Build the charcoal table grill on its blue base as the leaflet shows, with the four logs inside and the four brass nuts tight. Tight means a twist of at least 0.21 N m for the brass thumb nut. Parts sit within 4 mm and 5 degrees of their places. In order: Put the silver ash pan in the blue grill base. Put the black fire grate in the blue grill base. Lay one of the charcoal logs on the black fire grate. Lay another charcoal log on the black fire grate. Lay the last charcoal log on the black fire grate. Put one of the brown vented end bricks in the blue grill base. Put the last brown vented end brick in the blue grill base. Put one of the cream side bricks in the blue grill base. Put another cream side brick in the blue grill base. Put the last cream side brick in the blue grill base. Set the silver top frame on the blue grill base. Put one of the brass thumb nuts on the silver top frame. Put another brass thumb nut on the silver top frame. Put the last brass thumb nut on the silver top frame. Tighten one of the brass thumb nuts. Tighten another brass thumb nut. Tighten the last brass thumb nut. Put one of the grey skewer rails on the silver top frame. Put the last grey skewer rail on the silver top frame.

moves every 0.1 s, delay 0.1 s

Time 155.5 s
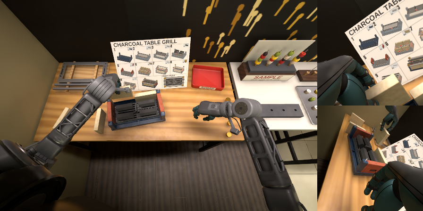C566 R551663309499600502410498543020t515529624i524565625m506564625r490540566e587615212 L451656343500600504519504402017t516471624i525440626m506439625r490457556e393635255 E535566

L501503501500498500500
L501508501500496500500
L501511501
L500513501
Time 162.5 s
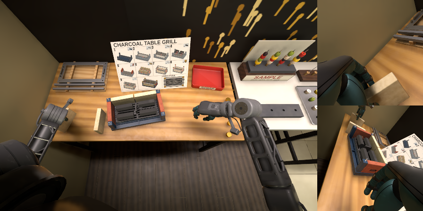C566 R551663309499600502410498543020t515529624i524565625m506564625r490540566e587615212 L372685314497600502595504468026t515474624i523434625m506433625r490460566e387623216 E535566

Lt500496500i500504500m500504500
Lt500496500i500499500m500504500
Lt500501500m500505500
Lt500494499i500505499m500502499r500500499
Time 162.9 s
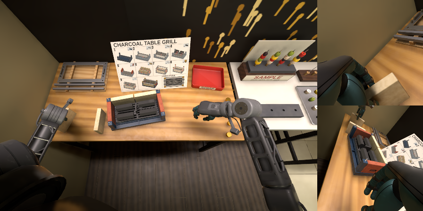C566 R551663309499600502410498543020t515529624i524565625m506564625r490540566e587615212 L372685314497600502595504468020t515471625i524435625m506437626r490460566e387623216 E535566

Lt501486496i499509498m500506497r500500497
Lt502479493i499511497m500508496
Lr500500497
L500499500i498511497m499509496r500500497
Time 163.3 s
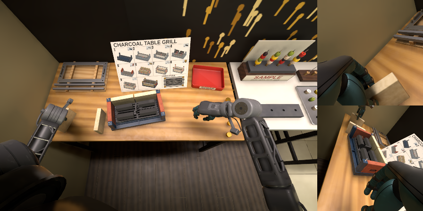C566 R551663309499600502410498543020t515529624i524565625m506564625r490540566e587615212 L372685314497600502595504468017t515469624i524438625m507437625r490460563e387623216 E535566

L500498500
L501495501r500500497
L503491502
L509484506500502500500r500499497e495498505
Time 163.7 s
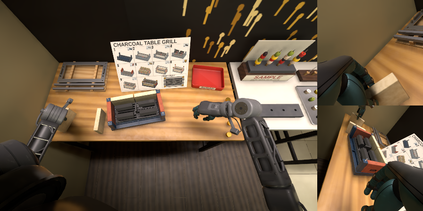C566 R551663309499600502410498543020t515529624i524565625m506564625r490540566e587615212 L372684314497600501595503468017t515470624i523438626m506438625r490460560e387623216 E535566

L519478511500504500500e494500509
L530473515500505500500e496504514
L538471519500506500500r500499498e498508521
L542470521500507500500e499509526
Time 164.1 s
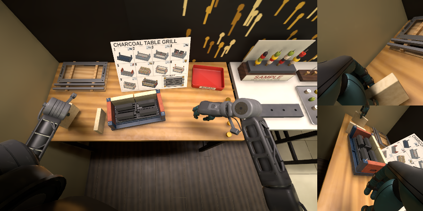C566 R551663309499600502410498543020t515529624i524565625m506564625r490540566e587615212 L384673320497600502592504462017t515470624i523438626m506438625r490458557e385625221 E535566

L542470522500507500500e499510531
L542470521499507500500e500511534
L543470521499508500500e502511538
L544471520500508500500e504510539
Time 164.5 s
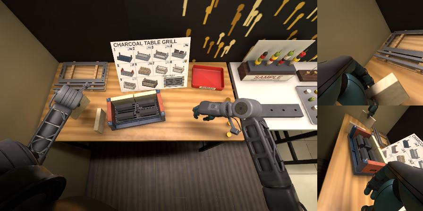C566 R551663309499600502410498543020t515529624i524565625m506564625r490540566e587615212 L402661329497600502588504452017t515470624i523438626m506438625r490458556e385629235 E535566

L545473518500509500500e506509539
L547475514500510499500e508508538
L550477509500511499500e510506536
L551480504500512500500e511505533
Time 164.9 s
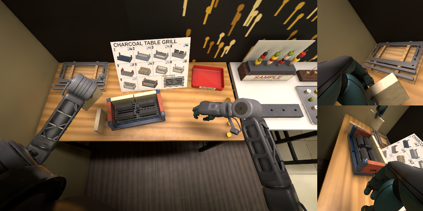C566 R551663309499600502410498543020t515529624i524565625m506564625r490540566e587615212 L422651335497600502580504440017t515469624i523438626m506438625r490458556e389632251 E535566

L552483500500514500500e517508527
L553488494499515499500e531516513
L554491489499516499500e538520503
L554494485500516499500e533515500
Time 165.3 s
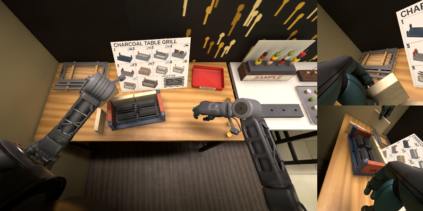C566 R551663309499600502410498543020t515529624i524565625m506564625r490540566e587615212 L444646333498600502566503424017t515469624i523438626m506438625r490458556e400638258 E535566

L552496483500517500500e523509503
L551498481500517500500e523509499
L551500479500517499500e533512488
L551501478500517499500e534512484
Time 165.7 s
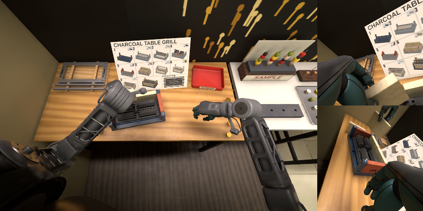C566 R551663309499600502410498543020t515529624i524565625m506564625r490540566e587615212 L466645325499600503545504411017t515469624i523438626m506438625r490458556e411642257 E535566

L551503479500517500500
L547510482500516500500
L541520484499514499500
L529524487499510499500
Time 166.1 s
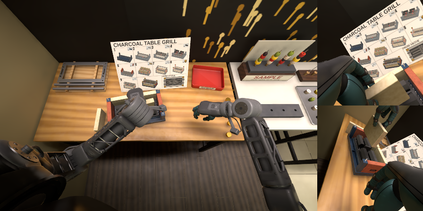C566 R551663309499600502410498543020t515529624i524565625m506564625r490540566e587615212 L486649317500600503524503403017t515469624i523438626m506438625r490458556e419644254 E535566

L514521493
L504513498500502500500
L500505500
L500501501
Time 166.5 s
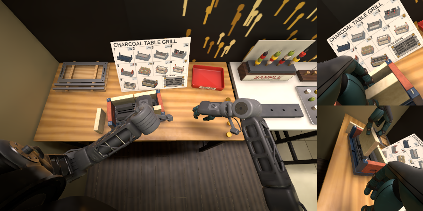C566 R551663309499600502410498543020t515529624i524565625m506564625r490540566e587615212 L490656315500600503519503402017t515469624i523438626m506438625r490458556e418644252 E535566

L500499501
hold
L500501500
L499505501501500500500
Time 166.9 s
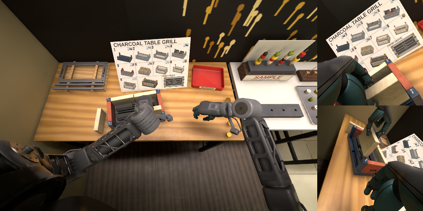C566 R551663309499600502410498543020t515529624i524565625m506564625r490540566e587615212 L490656315500600503519503402017t515469624i523438626m506438625r490458556e418644252 E535566

L499510501i498512496m500509497r500499500
L500512501501500500500
L500515500
L499518501501500498500e490498497
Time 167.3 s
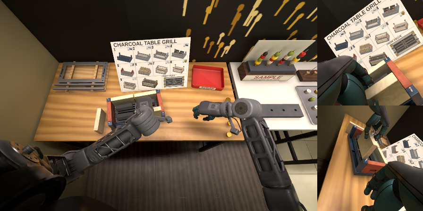C566 R551663309499600502410498543020t515529624i524565625m506564625r490540566e587615212 L490662315500600505519504402017t515470624i523438626m506438625r490457556e416644251 E535566

L499522501e489497496
L500525501500500498500e492498496
L502523500
L501518501
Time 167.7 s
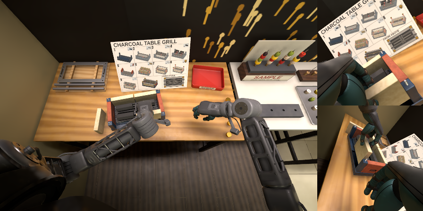C566 R551663309499600502410498543020t515529624i524565625m506564625r490540566e587615212 L490672316502600505519504402017t515470624i523438626m506438625r490457556e413643249 E535566

L501511501
L501507501
L501505499
L501503498
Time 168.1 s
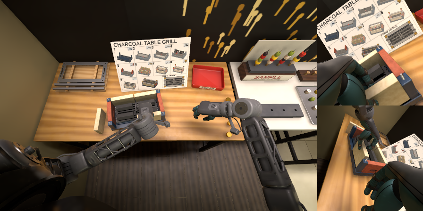C566 R551663309499600502410498543020t515529624i524565625m506564625r490540566e587615212 L490676316502600505519504402017t515470624i523438626m506438625r490457556e412643248 E535566

L501503497
L501505498
L500507500
L500508501
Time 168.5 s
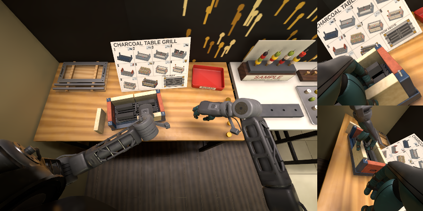C566 R551663309499600502410498543020t515529624i524565625m506564625r490540566e587615212 L490679315503600505519504402017t515470624i523438626m506438625r490457556e412643247 E535566

L499505501
hold
L500499500
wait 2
L500500500t501491498i500506498m500505498
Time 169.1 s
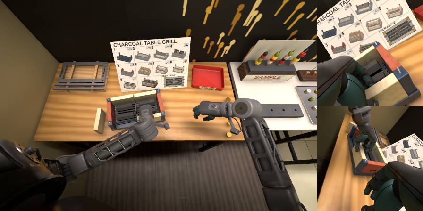C566 R551663309499600502410498543020t515529624i524565625m506564625r490540566e587615212 L490680315503600505519504402018t515471624i524438626m506438626r490457556e412643247 E535566

Lt501500500i500501500m500501500
Lt500502500i500498500m500498500
L500500500t500503500i499495500m500495500
Lt500506500i500492500m500492500r500501502
Li500494500m500494500r500502506
Lt500502500r500503507
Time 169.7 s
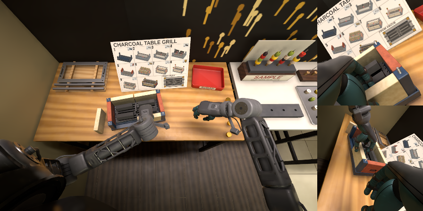C566 R551663309499600502410498543020t515529624i524565625m506564625r490540566e587615212 L490680315503600505519504402031t515477624i523430626m506430626r490458558e412643247 E535566

Lr500502506
Lr500500504
Lr500500503
L500496500m500501500
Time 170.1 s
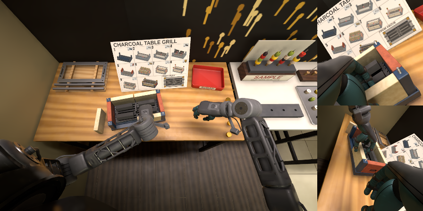C566 R551663309499600502410498543020t515529624i524565625m506564625r490540566e587615212 L490680315503600505519504402032t515477624i523430626m506430626r490460565e412643247 E535566

L500489500r500500501
L500476500
L500463500e505501507
L500461500e506501509
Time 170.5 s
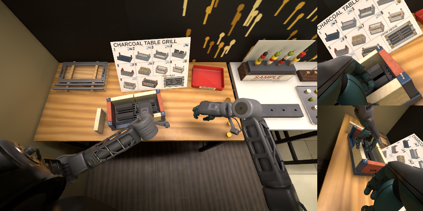C566 R551663309499600502410498543020t515529624i524565625m506564625r490540566e587615212 L490671315503600505519504402032t515477624i523430626m506430626r490460566e413643248 E535566

L500470501
L500483500
L500493500
L500498500
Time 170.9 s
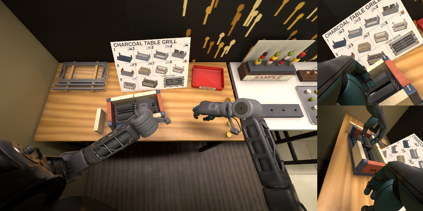C566 R551663309499600502410498543020t515529624i524565625m506564625r490540566e587615212 L490662315503600505519504402032t515477624i523430626m506431626r490460566e415644250 E535566

hold
hold
B501499503
B503496512
B505492525
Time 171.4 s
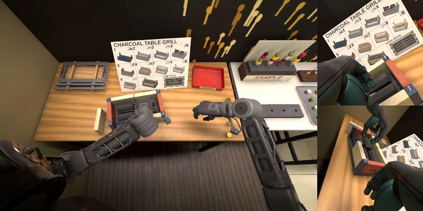C566 R551663310499600502409498542020t515529624i524565625m506564625r490540566e587615214 L489662316503600505520504402032t515477624i523430626m506431626r490460566e415644250 E535566

B508487539
B511483551
B513480561
B514476569
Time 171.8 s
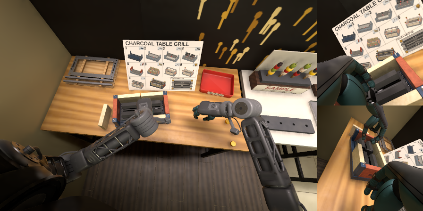C565 R548666311499600502408498540020t515529624i524565625m506564625r490540566e587618216 L486665315503600505523504403032t515477624i523430626m506431626r490460566e413646247 E535566

B514473574
B513471577
B511471577
B509471575
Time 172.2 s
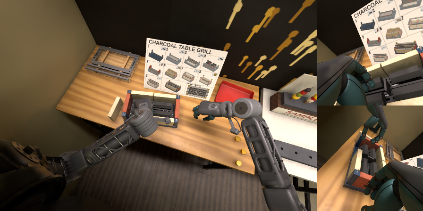C566 R548668311499600502408498538020t515529624i524565625m506564625r490540566e589620216 L486667314503600505524504403032t515477624i523430626m506431626r490460566e415648245 E535566

B507473571
B505475564
B503479555
B501483543
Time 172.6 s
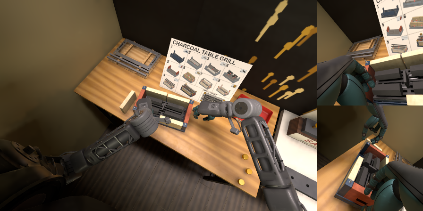C567 R545669307499600502408499540020t515529624i524565625m506564625r490540566e584621212 L483668311503600505522504403032t515477624i523430626m506431626r490460566e411650244 E535566

B500488531
B501494517
hold
hold
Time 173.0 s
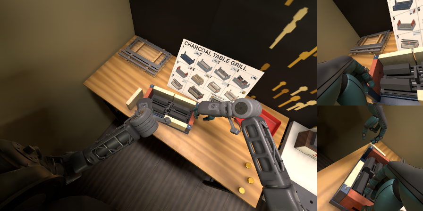C567 R547669306499600502410498543020t515529624i524565625m506564625r490540566e583621209 L486668313503600505519504402032t515477624i523430626m506431626r490460566e410650247 E535566

hold
hold
hold
hold
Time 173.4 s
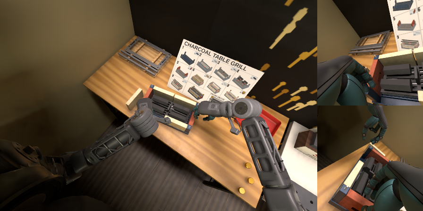C567 R547669306499600502410498543020t515529624i524565625m506564625r490540566e583621209 L486668312503600505519504402032t515477624i523430626m506431626r490460566e411650247 E535566

E493500
E470500
E437500
E406500
E389500
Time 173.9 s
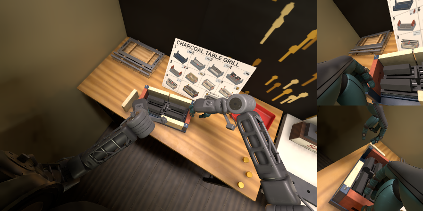C567 R543669309499600502407498538020t515529624i524565625m506564625r490540566e584621214 L481668311502600505525504403032t515477624i523430626m506431626r490460566e410650242 E530566

E392500
E416500
hold
hold
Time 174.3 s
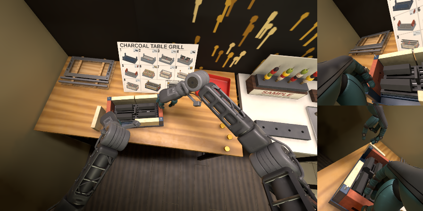C567 R509666321498600501400498494020t515529624i524565625m506564625r490540566e587618254 L452666297500600505564504423032t515477624i523430626m506431626r490460566e418647204 E504566

hold
hold
hold
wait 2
R507499499500501500500 L496501501500497500500
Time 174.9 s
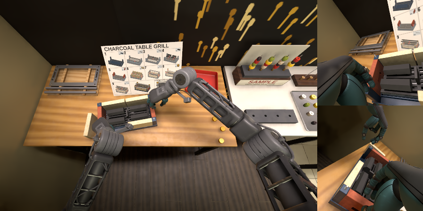C567 R499666322498600501402498482020t515529624i524565625m506564625r490540566e584618264 L445666291499600505573504431032t515477624i523430626m506431626r490460566e422647194 E500566

R517498499500503500500 L490502503500494500500
R532496498500506500500 L482503507500489500500
R544494497499508500500 L474504509499485500500
R553493496499510499500 L470505511499482500500
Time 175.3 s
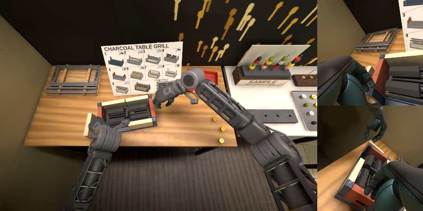C567 R511665321498600501401498490020t515529624i524565625m506564625r490540566e594619259 L438667293499600505582504443032t515477624i523430626m506431626r490460566e425648196 E500566

R555492496499511499500 L468505511499481501500
R556492496499511500500 L467505511500480501500
R556492496499510500500 L467505511500480500500e505501519
R554493496499510500500 L467506511499480500500e503500521
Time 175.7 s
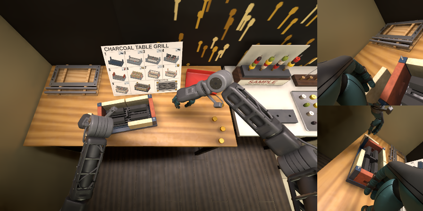C567 R534661319499600500400499506020t515529624i524565625m506564625r490540566e611615249 L424669298498600503595503468032t515477624i523430626m506431626r490460566e428648203 E500566

R549493497500509500500 L467507512499481501500
R537495497500506499500 L469513511499481501500
R523497498499504499500 L472517510500483500500
R510499500 L480518507500488500500
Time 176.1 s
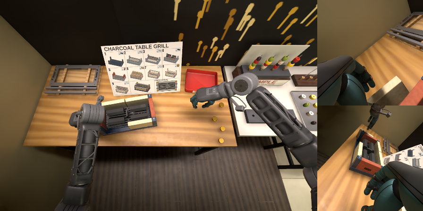C567 R550659318500600500401500516020t515529624i524565625m506564625r490540566e621611241 L411675302497600501600503495032t515477624i523430626m506431626r490460566e430648212 E500566

R504500500500501500500 L489516503500494501500
L496510501
hold
hold
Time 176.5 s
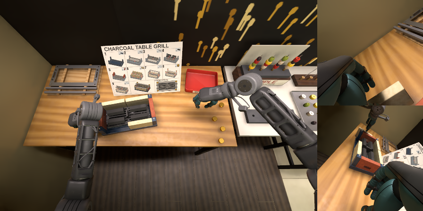C567 R551659318500600500401500517020t515529624i524565625m506564625r490540566e621611241 L408679303496600501600504500032t515477624i523430626m506431626r490460566e430648213 E500566

hold
L501504500
L501510500
L501516500
L500518500
